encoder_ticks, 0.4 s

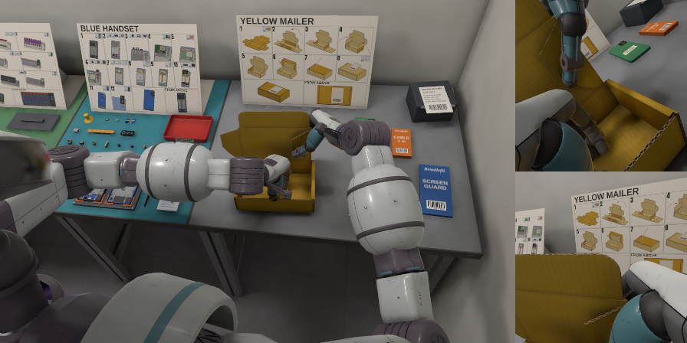R joints 47 38 -22 99 71 -62 24, 731 -163 130, -14 63 -77, 98 21 0, 22, tips 20 30 154, 30 75 154, 6 71 155. L joints 76 19 -84 104 19 -84 79, 641 -129 24, 2 0 -100, -100 8 -2, 24, tips 22 -36 153, 30 -80 155, 6 -81 155. Torso joints 497. Base. Camera 22 -358 986, 55 25 -79, 29 -95 -10
2583,2479,1796,3176,2851,1341,2317,22,20,30,154,30,75,154,6,71,155,2912,2268,1098,3236,2269,1088,2945,24,22,-36,153,30,-80,155,6,-81,155,497,0,0,2048

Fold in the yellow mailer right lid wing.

2585,2478,1796,3173,2851,1341,2316,15,21,31,153,30,68,154,6,66,155,2905,2267,1088,3229,2249,1095,2953,31,24,-29,155,30,-80,155,6,-81,155,496,0,0,2048
